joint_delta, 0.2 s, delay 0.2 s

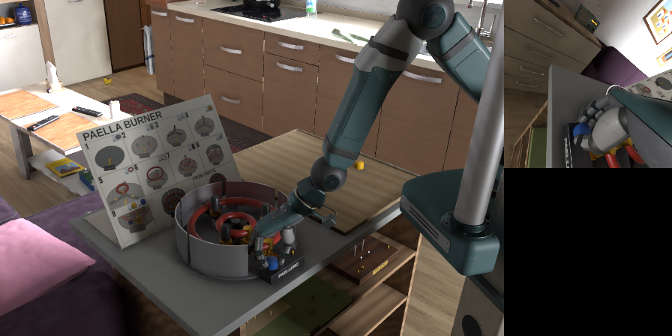R joints -78 36 126 -19 0, 145 483 56, 0 0 -100, 21 98 0, 20, tips 16 28 124, 24 62 126, 6 64 124. Torso joints 653. Base. Camera -710 750 751, 86 -22 -46, -24 -97 1

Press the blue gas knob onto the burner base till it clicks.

R500518496487500485t502518494i498489496m500492497 B500500500
